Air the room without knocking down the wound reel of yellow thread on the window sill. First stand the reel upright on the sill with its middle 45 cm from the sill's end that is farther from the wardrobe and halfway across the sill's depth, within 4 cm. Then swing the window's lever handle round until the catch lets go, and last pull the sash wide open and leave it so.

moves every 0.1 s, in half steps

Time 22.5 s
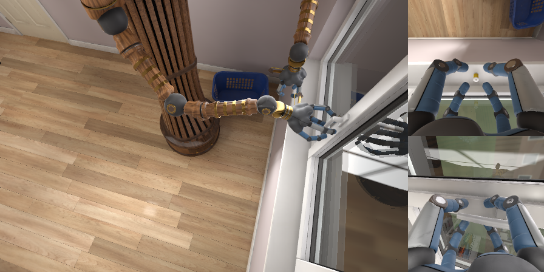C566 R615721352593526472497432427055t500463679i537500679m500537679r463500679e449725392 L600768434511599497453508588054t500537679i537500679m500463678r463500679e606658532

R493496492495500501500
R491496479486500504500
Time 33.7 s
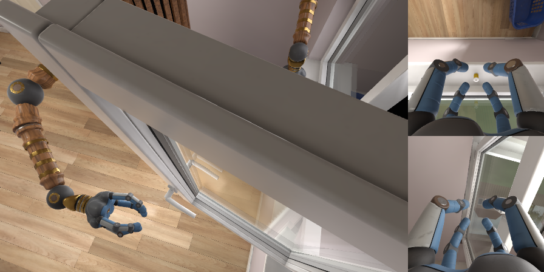C566 R427702263595517474531445578050t500465679i535500679m500535679r465500679e320665375 L599768434511599497453508588054t500537679i537500679m500463678r463500679e606658532

R462500506500510500500
R476498505
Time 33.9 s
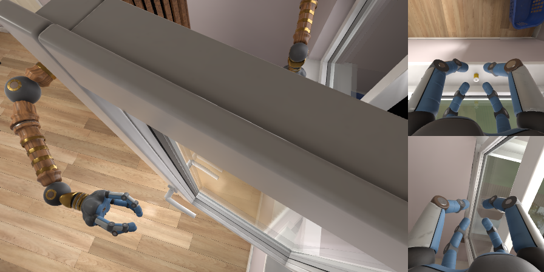C566 R422702263594517470534445576050t500465679i535500679m500535679r465500679e316665378 L599768434511599497453508588054t500537679i537500679m500463678r463500679e606658532

R489498503500502500500
hold
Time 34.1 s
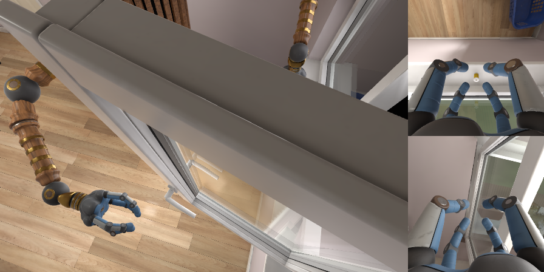C566 R421702263594517470535445576050t500465679i535500679m500535679r465500679e315665378 L599768433511599497453508588054t500537679i537500679m500463678r463500679e606658532

hold
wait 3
R503498506
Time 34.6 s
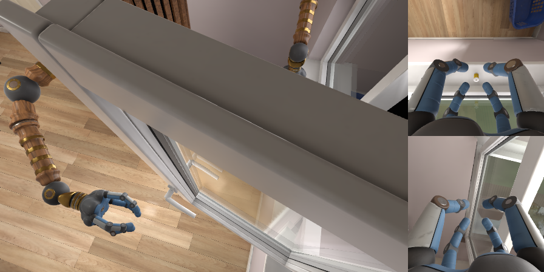C566 R421702263594517470535445576050t500465679i535500679m500535679r465500679e315665379 L599768433511599497453508588054t500537679i537500679m500463678r463500679e606658532

R506498506
hold
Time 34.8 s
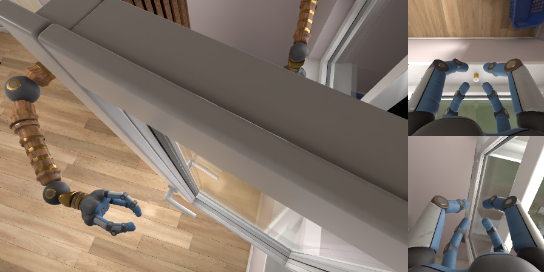C566 R422702264594517470535445576050t500465679i535500679m500535679r465500679e315665379 L599768434511599497453508588054t500537679i537500679m500463678r463500679e606658532

hold
R500498504
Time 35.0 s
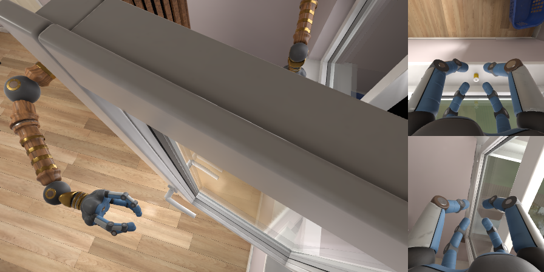C566 R422702263594517470535445576050t500465679i535500679m500535679r465500679e315665378 L599768434511599497453508588054t500537679i537500679m500463678r463500679e606658532

hold
hold
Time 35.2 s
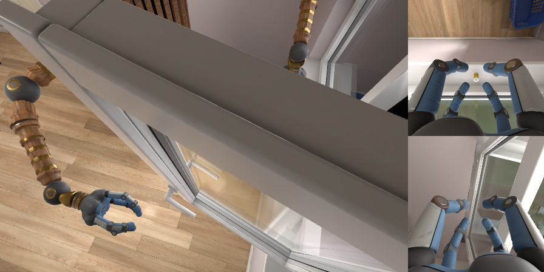C566 R422702264594517470535445576050t500465679i535500679m500535679r465500679e315665379 L599768434511599497453508588054t500537679i537500679m500463678r463500679e606658532

hold
hold
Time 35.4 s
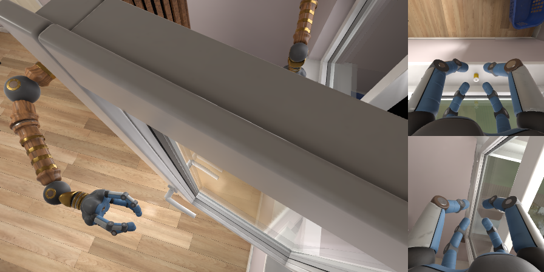C566 R422702264594517470535445576050t500465679i535500679m500535679r465500679e315665379 L599768434511599497453508588054t500537679i537500679m500463678r463500679e606658532

hold
hold
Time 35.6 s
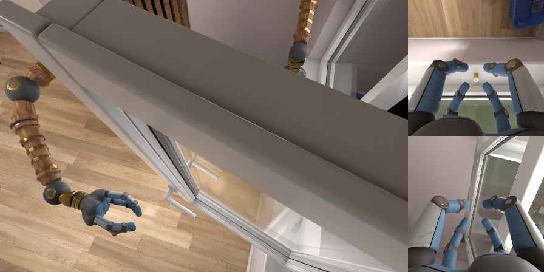C566 R422702264594517470535445576050t500465679i535500679m500535679r465500679e315665379 L599768434511599497453508588054t500537679i537500679m500463678r463500679e606658532

done
